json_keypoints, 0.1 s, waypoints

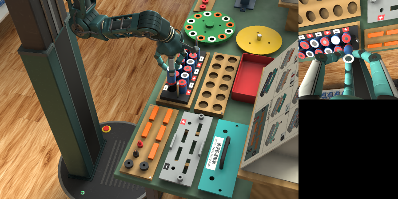R 335 -4 134, 0 0 -100, -72 -70 0, 26, tips 0 -20 152, 19 11 152, -19 11 152. Base. Camera 563 -1014 1114, -21 64 -74, 97 22 -8
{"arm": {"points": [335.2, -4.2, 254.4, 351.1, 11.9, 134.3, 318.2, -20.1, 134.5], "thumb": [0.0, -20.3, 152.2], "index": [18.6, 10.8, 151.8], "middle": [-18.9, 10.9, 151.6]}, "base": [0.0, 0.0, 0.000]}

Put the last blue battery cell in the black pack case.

{"arm": {"points": [335.9, -3.7, 241.3, 346.6, 7.1, 121.3, 324.3, -14.7, 121.4], "thumb": [0.0, -4.3, 144.8], "index": [-1.1, -0.5, 141.7], "middle": [0.2, 0.4, 141.4]}}
